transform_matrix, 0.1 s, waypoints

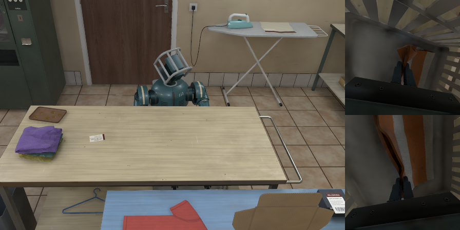R 599 -76 334, 28 -1 -96, 95 -18 27, 7. L 644 158 333, 31 18 -93, 94 -17 28, 7. Base. Camera 1971 -449 2050, -78 19 -59, 21 98 3
right matrix: 0.171 0.946 0.276 0.599 0.984 -0.176 -0.006 -0.076 0.043 0.273 -0.961 0.334; gripper: 0.007
left matrix: 0.105 0.944 0.313 0.644 0.969 -0.167 0.181 0.158 0.223 0.284 -0.932 0.333; gripper: 0.007
base: 0.000 0.000 0.000

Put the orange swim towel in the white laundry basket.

right matrix: 0.172 0.945 0.278 0.599 0.984 -0.176 -0.009 -0.077 0.041 0.275 -0.960 0.334; gripper: 0.000
left matrix: 0.106 0.945 0.309 0.645 0.969 -0.168 0.181 0.158 0.223 0.281 -0.933 0.333; gripper: 0.006
